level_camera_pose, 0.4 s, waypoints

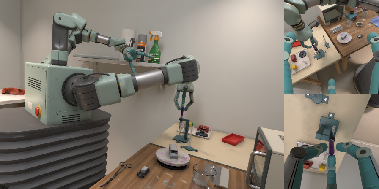R 241 190 985, 0 100 0, -74 0 68, 21, tips 0 -18 147, 16 9 147, -16 9 147. L -14 -22 1042, 59 49 -64, -58 -29 -76, 142, tips 0 82 147, 71 -41 147, -71 -41 147. Base. Camera 370, 1 14 99, 100 -9 0
R560547496500600500426500568021t500500500i500500500m500500500 L496494511559549436442471424142t500500500i500500500m500500500 B500500500

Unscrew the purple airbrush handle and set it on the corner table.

R560548496500600500507500600021i500500499m501499499
